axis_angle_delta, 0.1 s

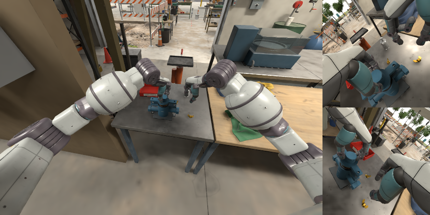R 680 -286 184, 7 1 -100, 99 12 7, 19, tips 21 30 153, 23 86 154, 8 54 92. L 741 -143 158, -1 0 -100, -81 59 0, 37, tips 21 -29 153, 34 -86 155, 9 -85 154. Base. Head -12 45. Camera 206 -17 622, 69 -15 -71, -21 -98 0

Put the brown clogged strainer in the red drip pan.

right position: -0.1 0.1 0.0; gripper: 2.0; thumb: 0.0 0.0 0.0; index: 0.0 0.0 0.0; middle: 0.0 0.0 0.0
left position: 0.0 0.8 2.3; rotation: -0.50 -0.86 -0.01 0.1; gripper: 2.2; thumb: 0.2 -2.5 -0.6; index: -0.2 1.3 -0.3; middle: 0.0 1.2 -0.4
base: 0.0 0.0 0.0
head: -0.1 0.0
